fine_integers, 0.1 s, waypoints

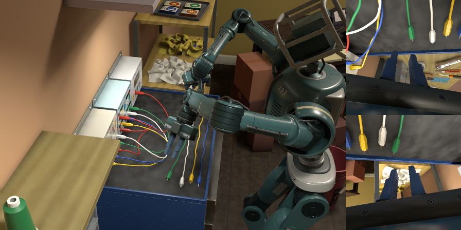R 470 -264 89, 29 -52 -80, 88 48 1, 22. L 483 209 92, 29 50 -81, -87 49 -1, 23. Base. Camera 319 1377 1082, 11 -81 -57, -99 -15 3
47047,-26432,8945,13070,21965,-4240,2171,48261,20940,9241,-12998,22206,4075,2261,0,0,0

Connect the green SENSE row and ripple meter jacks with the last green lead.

46855,-27393,6451,14500,21315,-4686,2171,48263,22242,6541,-14500,21423,4559,2261,-7,8,7
